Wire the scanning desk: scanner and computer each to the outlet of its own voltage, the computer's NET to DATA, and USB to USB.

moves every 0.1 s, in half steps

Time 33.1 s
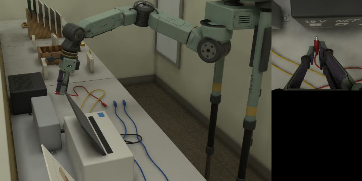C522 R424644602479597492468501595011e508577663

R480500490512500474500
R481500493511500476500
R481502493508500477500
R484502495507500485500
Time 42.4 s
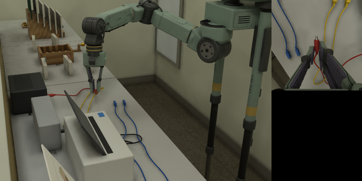C522 R460636591500599489400501508011e514575671

R472494463491548504500
R472496463492548502500
R470500462492548502500
R468502461492548505500
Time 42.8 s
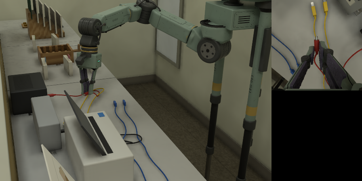C522 R454636583493599485410501543011e511574666

R470504462491548506500
R470506464491548506500
R470510464494548506500
R469514466494546506500e482506472
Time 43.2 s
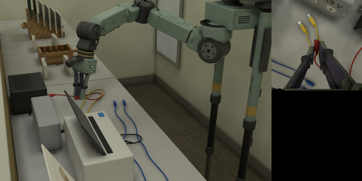C522 R447638575484597484430500571011e508572660

R467520467495548508500e478522474
R467524470495550508500
R468526475496548507500
R470526481496544507500
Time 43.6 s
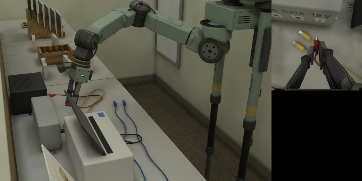C522 R440643569474596488460501591011e504575654

R480516490498528506500
R493506496
hold
hold
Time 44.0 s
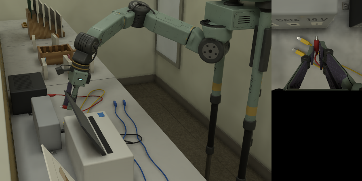C522 R438645568471595490468500595011e503574651

R491500499503500488500
R483498496507502478500
R481500493510502473500
R481502493510500473500
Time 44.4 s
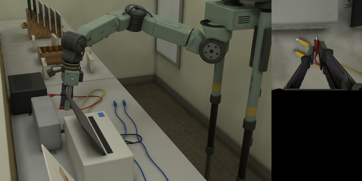C522 R435644567487599495468501595011e500577643

R481500493509500475500
R481500493510500478500
R485502493506500487500
R490500496
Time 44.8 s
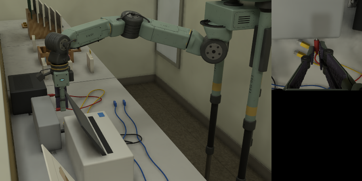C522 R432645566500600500468500595011e496581630

R494500498500500500500
R494500498
R490500496501500498500
R489500495
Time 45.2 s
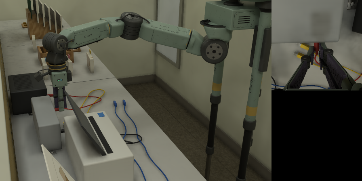C522 R430645566501600500468500595011e495582628

R486498496
R486500496
R486500496498500506500
R487502494496500510500
